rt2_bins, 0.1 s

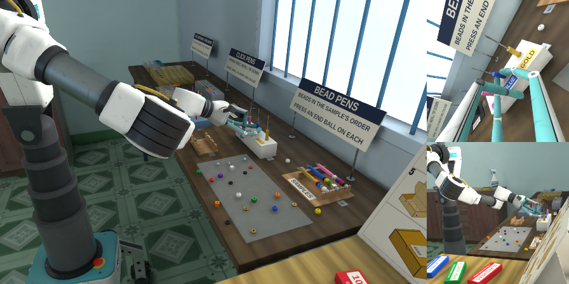R 693 22 68, 89 14 -44, -43 -5 -90, 39, tips 0 53 154, 11 5 197, -11 5 198. Base. Camera 332 -883 506, 19 87 -46, 98 -22 0

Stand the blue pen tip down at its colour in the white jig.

0 128 128 128 128 128 128 194 128 128 128 130 129 128 126 129 128 128 128 128
